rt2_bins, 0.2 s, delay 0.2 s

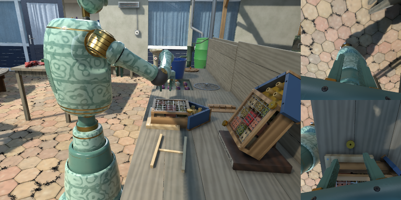R 503 -76 133, 0 -1 -100, 94 -35 0, 52. L 343 330 161, 0 -1 -100, 54 -84 1, 29. Base. Camera -208 -1124 514, 47 82 -34, 87 -49 1

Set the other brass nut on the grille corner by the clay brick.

0 128 129 115 128 128 139 135 128 128 128 128 128 128 187 128 128 128
